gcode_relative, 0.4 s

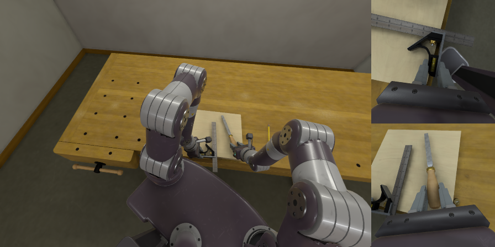R 419 39 55, 43 51 -74, 77 -64 1, 30. L 262 161 38, 24 -33 -91, -81 -59 0, 27. Camera -5 44 837, 40 32 -86, 63 -77 0

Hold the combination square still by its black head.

T1 G91 G1 X0.5 Y0.0 Z-11.9 A0.0 B0.0 C0.0 S0.2
T2 G91 G1 X0.0 Y0.0 Z0.0 A0.0 B0.0 C0.0 S0.2
